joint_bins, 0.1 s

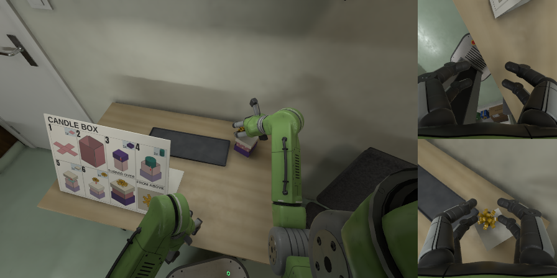R joints 16 -30 68 76 48 -92 89, 573 -253 122, 65 17 -74, 24 -97 -1, 35, tips 18 -26 147, 18 26 146, -18 28 147, -18 -27 147. L joints -44 -59 71 98 125 142 -62, 240 40 45, 0 0 -100, 62 -78 0, 58, tips 18 37 137, 18 -37 137, -18 -36 137, -18 36 137. Torso joints 665. Base. Camera 103 -16 723, 58 -13 -80, -21 -98 0

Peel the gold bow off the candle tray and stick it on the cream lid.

129 124 129 131 126 129 131 72 128 128 128 128 128 128 128 128 128 128 128 128 128 128 128 128 128 128 128 116 128 128 128 128 128 128 128 128 128 128 128 128 128 128 128 128
